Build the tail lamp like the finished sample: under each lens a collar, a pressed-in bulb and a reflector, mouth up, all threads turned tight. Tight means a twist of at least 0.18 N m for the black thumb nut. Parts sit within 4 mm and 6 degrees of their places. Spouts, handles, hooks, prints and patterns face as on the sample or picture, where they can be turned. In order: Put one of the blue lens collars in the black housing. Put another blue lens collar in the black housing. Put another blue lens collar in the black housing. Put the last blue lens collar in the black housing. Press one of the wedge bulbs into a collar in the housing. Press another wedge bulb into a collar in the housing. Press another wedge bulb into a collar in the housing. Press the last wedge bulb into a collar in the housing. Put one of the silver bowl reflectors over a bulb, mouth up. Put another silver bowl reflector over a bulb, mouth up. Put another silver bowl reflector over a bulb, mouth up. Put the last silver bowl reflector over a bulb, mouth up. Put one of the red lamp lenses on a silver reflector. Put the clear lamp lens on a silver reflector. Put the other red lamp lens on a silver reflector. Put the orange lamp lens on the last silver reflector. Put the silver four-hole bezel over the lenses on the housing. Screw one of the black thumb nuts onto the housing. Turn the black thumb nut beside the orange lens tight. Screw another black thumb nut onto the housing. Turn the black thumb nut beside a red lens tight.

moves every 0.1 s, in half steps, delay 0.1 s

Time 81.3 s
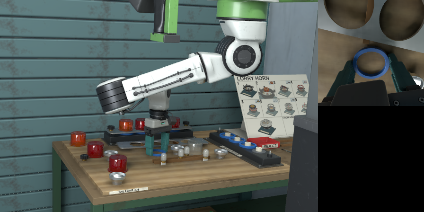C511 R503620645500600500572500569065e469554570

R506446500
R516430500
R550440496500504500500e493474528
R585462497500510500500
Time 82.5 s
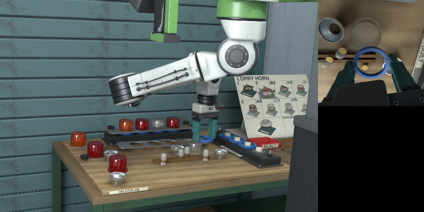C511 R551604643500600500584500555065e479553610

R609498497502512499500e570506606
R609498497500512497500e580514597
R608498496499512498500e584488602
R605498495500510500500e590482596
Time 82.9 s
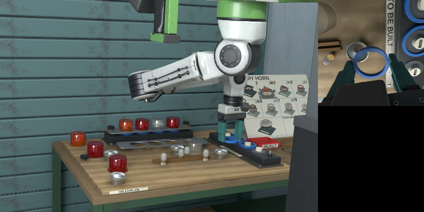C511 R574604643500600500588500547065e495553633

R598502496500510500500e591498577
R584508495502510499500e582512553
R557514498
R528516499
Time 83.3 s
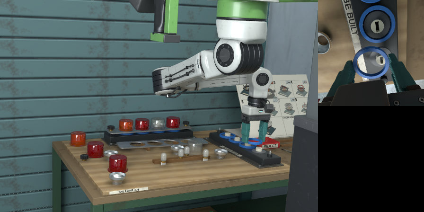C511 R594605642500600500591500541065e512554645

R510510499499502498500
R503504500
R500500500
hold
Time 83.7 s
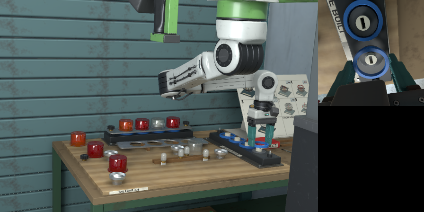C511 R596607642500600500592500540065e514555646

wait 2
R500506500
R500512500
R500518500
R500522500
